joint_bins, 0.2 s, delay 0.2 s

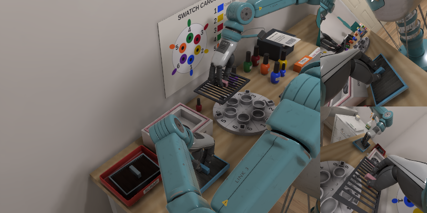R joints 91 28 -92 97 -81 52 153, 456 -1 135, 0 0 -100, -1 100 0, 10, tips 16 34 124, 22 58 126, 5 60 125. L joints 7 60 -13 123 88 -74 -58, 324 255 48, 0 0 -100, -1 100 0, 7, tips 16 -33 124, 21 -55 125, 4 -55 126. Torso joints 291. Camera -111 748 808, 59 -50 -63, -70 -71 -9

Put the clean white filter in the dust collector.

128 128 128 128 128 128 128 0 128 128 128 128 128 128 128 128 128 163 124 119 128 135 110 146 0 128 128 128 128 128 128 128 128 128 128
